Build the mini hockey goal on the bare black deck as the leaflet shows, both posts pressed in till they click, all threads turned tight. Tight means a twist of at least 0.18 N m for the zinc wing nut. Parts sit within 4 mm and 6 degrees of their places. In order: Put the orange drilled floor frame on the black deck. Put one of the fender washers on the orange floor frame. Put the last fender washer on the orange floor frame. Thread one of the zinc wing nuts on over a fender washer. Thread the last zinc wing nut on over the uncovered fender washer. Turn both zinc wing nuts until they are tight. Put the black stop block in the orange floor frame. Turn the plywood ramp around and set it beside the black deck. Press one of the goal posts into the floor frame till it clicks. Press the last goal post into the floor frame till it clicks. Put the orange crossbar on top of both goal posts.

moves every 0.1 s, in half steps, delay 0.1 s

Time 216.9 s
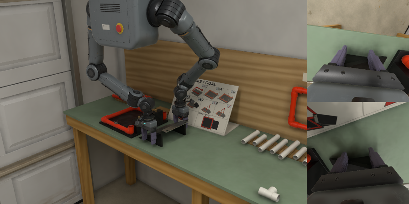C521 R533713697501600501568500426064e566597647 L485714653500600499434500575064e415621696

R481450485 L519444515
R482444485 L519438515
R481446485 L518440517
R480460486 L518454517
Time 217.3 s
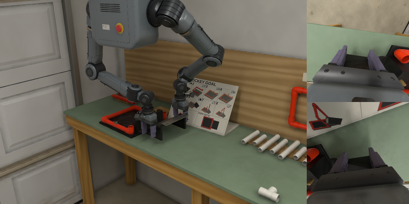C521 R533702697501600501568500426064e571593646 L485703653499600500434500575064e412621699

R481476485 L519468515
R481490485
L519492515
R480500486
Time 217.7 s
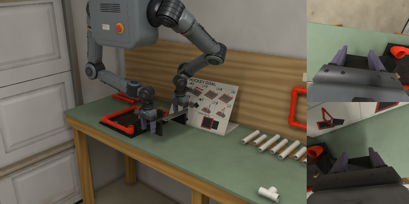C521 R533697697501600500568500426064e573591645 L485698653499600500434500575064e412620701

hold
hold
R481502485
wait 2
R491502481 L527496512
R505500476499502502500 L539496511501498498500
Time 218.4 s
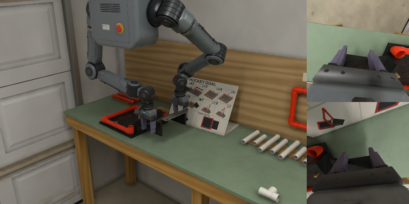C521 R533697697501600501567500426064e573591645 L485698653499600500434500575064e412620701

R527498464502506501500 L555496505502502496500
R541498453502510501500e538484451 L565496503503508497500
R544496443502520501500 L556494508503518497500
R534494436503530503500 L536492518503528497500
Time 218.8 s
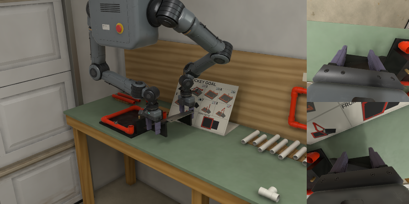C521 R544696692502600503562501422064e579589639 L493698652500600502439499579064e418621699

R512496435502536505500 L514490526504532500500
R496498437502538505500 L504488530503534499500
R485500441502538505500 L498488534502534501500
R477500444502536505500 L497488536502534501500
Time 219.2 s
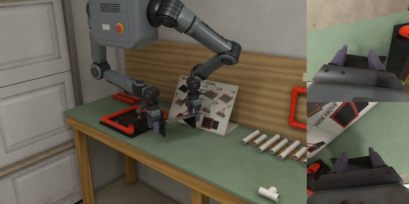C521 R551695682502600504542503409064e585586625 L492697655501600504459497591064e419621702

R473500444502538505500 L499488535502534501500
R468500446502538505500 L500488538500534500500
R464500448502538505500 L503488537500534500500
R461500451502538505500 L506488536502534501500
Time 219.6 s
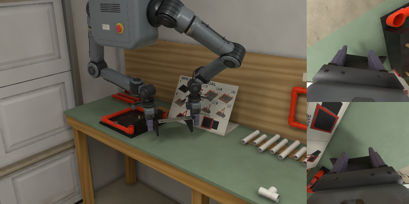C521 R551695669502600506511505401064e586587612 L486696662500600506491494599064e414620708

R460498453502538505500 L511488534500534500500
R456498456501538507500 L515486533500534500500
R455500460501538507500 L517486534500534500500
R454500461502538505500 L523488532500534500500
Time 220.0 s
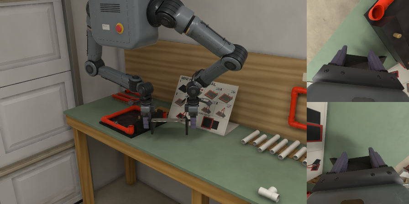C521 R547695659502600506482506402064e586587602 L483696670500600506519494598064e410618712

R451498467502538505500e490506473 L525488531502534501500
R452498471504538506500e491504476 L528488530502534501500
R450498475504538506500 L533488528500534500500
R449498477502538505500 L535488525500534500500
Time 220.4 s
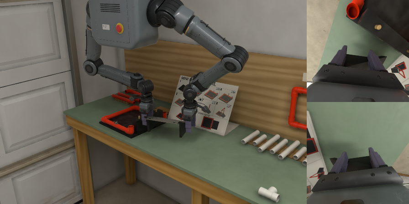C521 R543696650503600507455507411064e584586594 L484695679500600507546493588064e408618714

R451496482502538505500 L538488524500534500500e527506493
R451496486504538506500 L541490521500534500500e534508493
R453496492504538506500 L545490521500534500500
R450496495504538506500 L544490518502534501500
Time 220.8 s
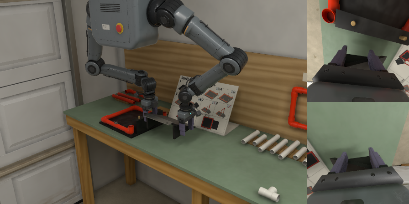C521 R536697643503600507432507427064e581587588 L489694687501600507570494572064e410618714

R451496502504538506500 L547492517502534501500
R453496507504538506500 L550494516500534500500
R455494512504538506500 L551492513500534500500
R454494514502538505500 L552492511500534500500
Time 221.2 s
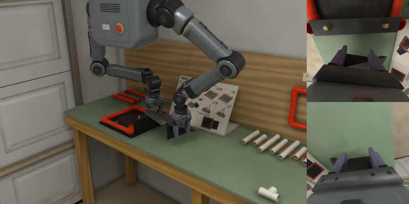C521 R529697639503600506414506450064e578590583 L496694695501600507587496549064e416619714

R456494519502538505500 L553494509500536500500
R458496525504538506500 L554496507502536501500
R461496528505538504500 L553496504500536500500
R462494531505538504500e476526509 L555498501500536500500
